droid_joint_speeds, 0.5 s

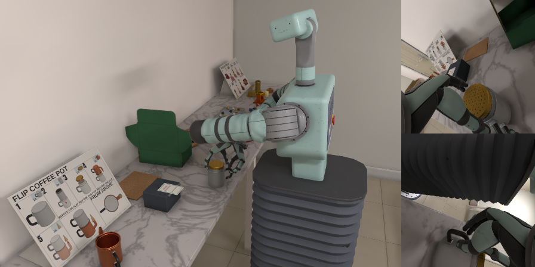R joints 36 60 -68 117 110 -37 -110, 317 -86 60, 46 51 -72, -74 67 0, 20, tips 13 23 104, 17 55 105, 3 56 106. L joints 80 7 -90 95 109 -143 -155, 365 -40 105, 0 2 -100, -72 -69 -1, 81, tips 13 8 104, 18 -90 104, 4 -87 105. Torso joints 293. Base. Camera -120 1182 832, 38 -83 -40, -91 -40 -3

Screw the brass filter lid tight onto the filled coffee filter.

[-0.01, 0.01, 0.01, -0.01, -0.02, 0.03, 0.02, 0.74, 0.000, 0.000, 0.000, 0.000, 0.000, 0.000, 0.000, 0.000, 0.000, 0.40, -0.22, -0.18, -0.76, 1.00, 0.32, 0.82, 0.01, -0.001, 0.000, 0.002, 0.001, 0.003, 0.002, 0.000, 0.000, 0.000, 0.000, 0.000, 0.000, 0.000]
